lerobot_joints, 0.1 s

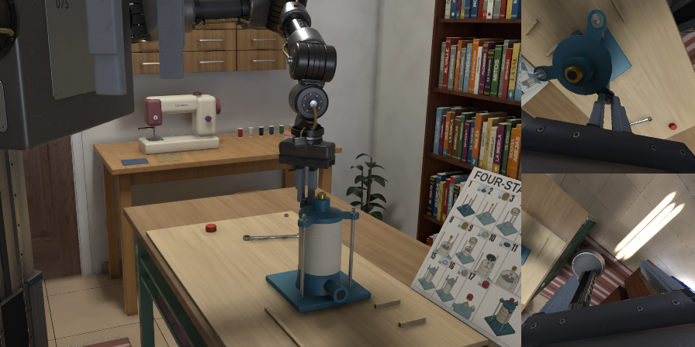R joints -19 135 29 111 -74 40 136, 425 -434 537, 0 0 -100, 0 -100 0, 110. L joints 98 42 -124 114 -62 -6 -125, 456 312 207, 0 1 -100, -97 24 0, 13. Torso joints 928. Base. Camera 622 -880 579, -21 94 -26, 98 22 0
{"right_j1.pos": -19.2, "right_j2.pos": 135.4, "right_j3.pos": 28.6, "right_j4.pos": 110.9, "right_j5.pos": -73.9, "right_j6.pos": 39.7, "right_j7.pos": 136.0, "right_grip.pos": 100, "left_j1.pos": 98.4, "left_j2.pos": 41.9, "left_j3.pos": -124.0, "left_j4.pos": 113.7, "left_j5.pos": -62.0, "left_j6.pos": -5.6, "left_j7.pos": -125.2, "left_grip.pos": 11, "t1.pos": 927.8, "forward.pos": 0.0, "left.pos": 0.0, "turn_left.pos": 0.0}

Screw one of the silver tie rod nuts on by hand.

{"right_j1.pos": -19.2, "right_j2.pos": 135.3, "right_j3.pos": 28.5, "right_j4.pos": 110.8, "right_j5.pos": -73.9, "right_j6.pos": 39.6, "right_j7.pos": 135.9, "right_grip.pos": 100, "left_j1.pos": 98.4, "left_j2.pos": 41.8, "left_j3.pos": -123.9, "left_j4.pos": 113.7, "left_j5.pos": -62.0, "left_j6.pos": -5.6, "left_j7.pos": -124.6, "left_grip.pos": 21, "t1.pos": 927.8, "forward.pos": -0.1, "left.pos": 0.1, "turn_left.pos": 0.0}
